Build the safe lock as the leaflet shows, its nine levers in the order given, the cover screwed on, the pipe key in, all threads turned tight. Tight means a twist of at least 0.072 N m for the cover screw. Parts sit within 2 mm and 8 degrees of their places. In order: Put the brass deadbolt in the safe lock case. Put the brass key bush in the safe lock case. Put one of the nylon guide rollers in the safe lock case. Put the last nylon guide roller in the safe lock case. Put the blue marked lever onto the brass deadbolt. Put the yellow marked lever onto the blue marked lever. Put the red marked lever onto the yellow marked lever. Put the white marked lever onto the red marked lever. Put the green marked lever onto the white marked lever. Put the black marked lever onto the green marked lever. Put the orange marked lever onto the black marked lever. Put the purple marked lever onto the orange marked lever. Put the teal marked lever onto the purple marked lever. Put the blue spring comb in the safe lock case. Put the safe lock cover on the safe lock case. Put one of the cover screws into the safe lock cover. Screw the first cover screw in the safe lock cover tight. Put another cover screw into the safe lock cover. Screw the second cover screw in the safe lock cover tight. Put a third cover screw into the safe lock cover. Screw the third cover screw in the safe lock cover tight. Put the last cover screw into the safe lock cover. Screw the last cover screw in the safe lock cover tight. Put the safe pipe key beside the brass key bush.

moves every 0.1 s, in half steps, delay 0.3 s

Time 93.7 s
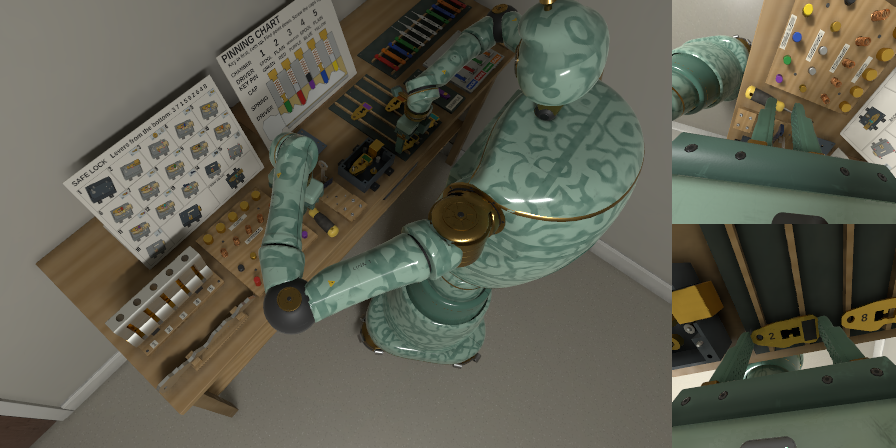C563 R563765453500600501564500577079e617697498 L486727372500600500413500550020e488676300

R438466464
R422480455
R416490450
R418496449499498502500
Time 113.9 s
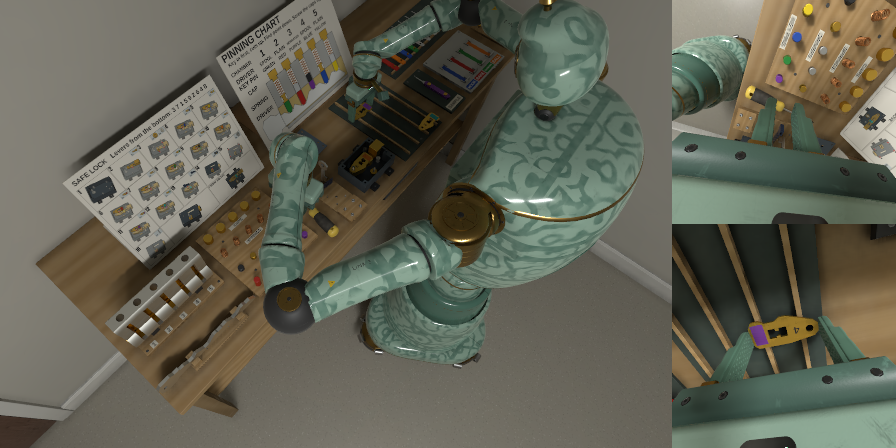C563 R529767481500600499436499424079e593679492 L486727372500600500413500550020e488676300

R501482498
R501464494
R499450477
R498446453
R498460424
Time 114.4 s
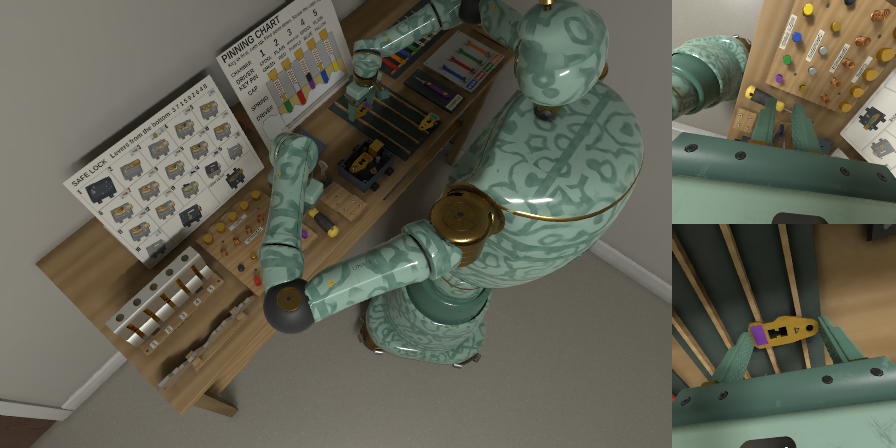C563 R529764481500600499436499424079e593678492 L486727372500600500413500550020e488676300

R496476402
R496490391
R496496386500498500500
R497498392e459510466
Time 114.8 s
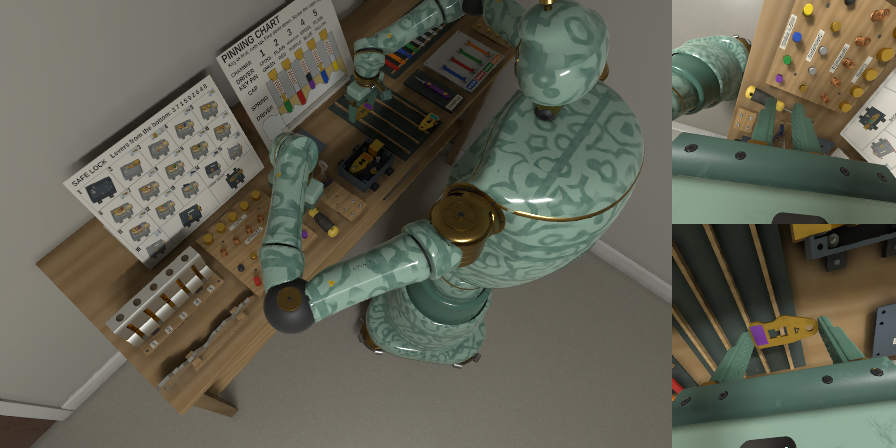C563 R528755469500600499435499424079e592672492 L486727372500600500413500550020e488676300

R497498401
R498500415
R497502426
R498508449
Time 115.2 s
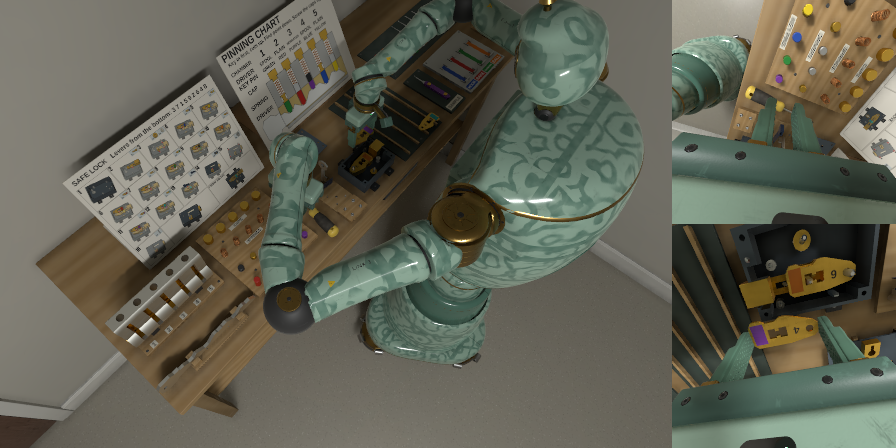C563 R527754446500600500436500423079e583671485 L486727372500600500413500550020e488676300

R500516466
R500512484
hold
hold
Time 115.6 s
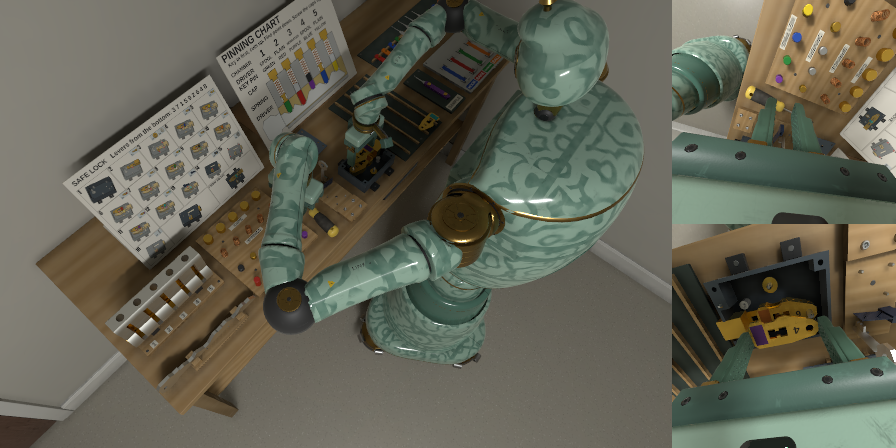C563 R527756432500600500436500423079e577673478 L486727372500600500413500550020e488676300

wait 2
R502506501
R503512499501500498500
R503514499
R501512498
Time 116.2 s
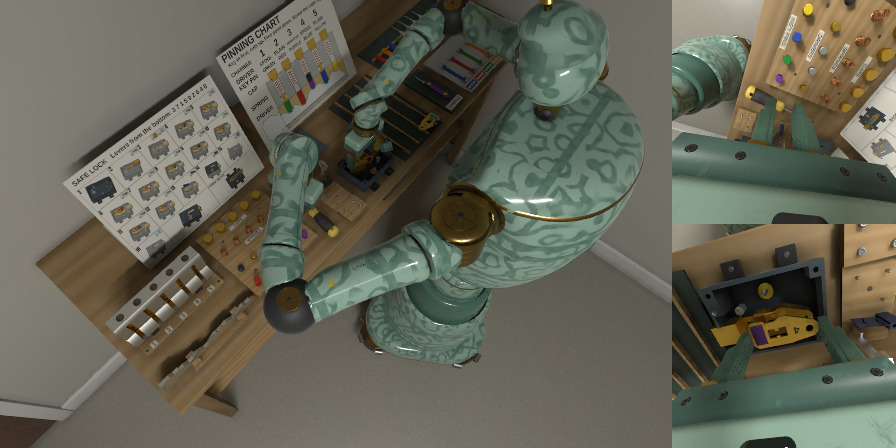C563 R527757431500600499436499423079e576675477 L486727372500600500413500550020e488676300

R500516500
R502520501
R503514499
R501506498
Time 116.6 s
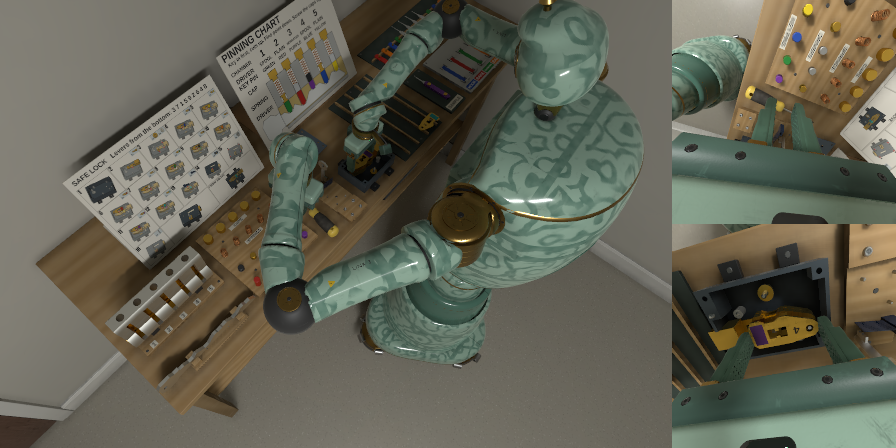C563 R527760431501600500436500423079e575676476 L486727372500600500413500550020e488676300

hold
hold
R502500501498500499510
R502500501498500499504
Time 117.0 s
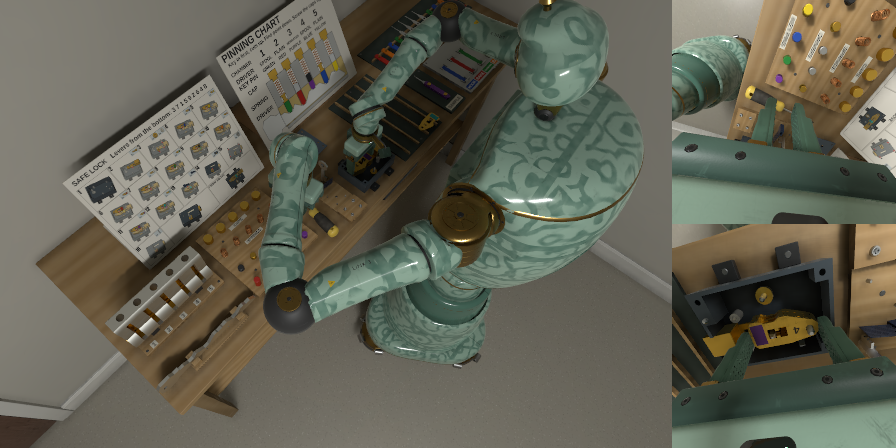C563 R527763431500600500436500423079e575678476 L486727372500600500413500550020e488676300

R500492500
R497476496
R511466506
R529468522
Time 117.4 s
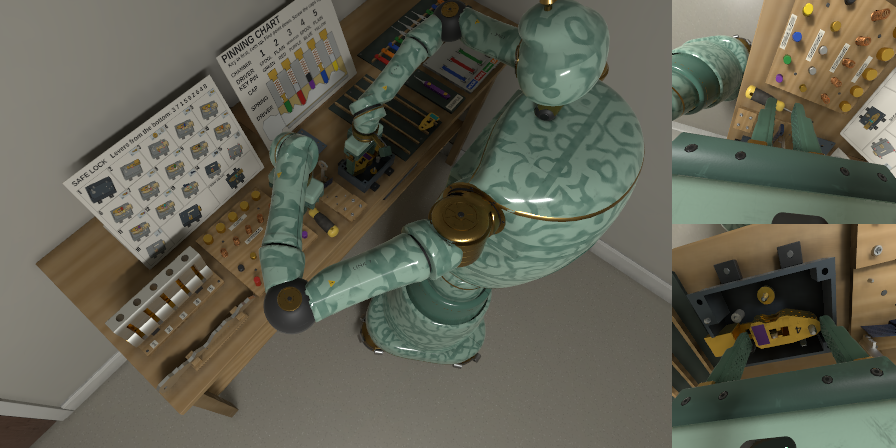C563 R527763431501600499436500423083e576678477 L486727372500600500413500550020e488676300

R551480539
R567492552
R577498560
R582500563500502500500
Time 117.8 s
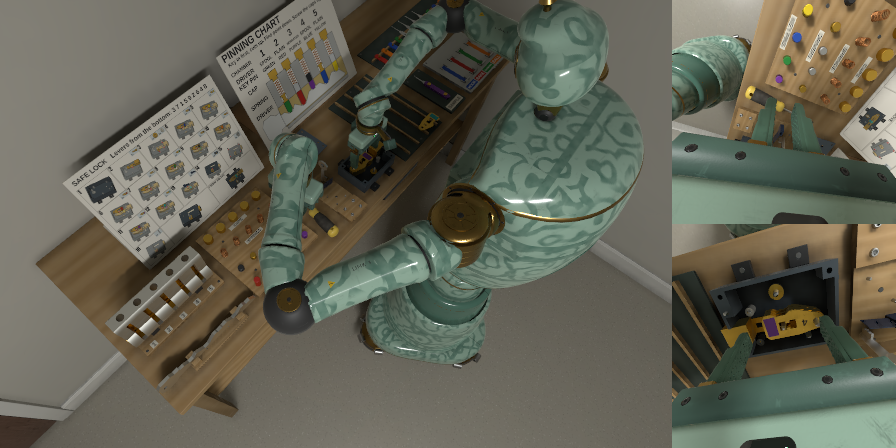C563 R531757434500600499436500423083e578674479 L486727372500600500413500550020e488676300

R585500562
R586500565
R586500565
R584500564
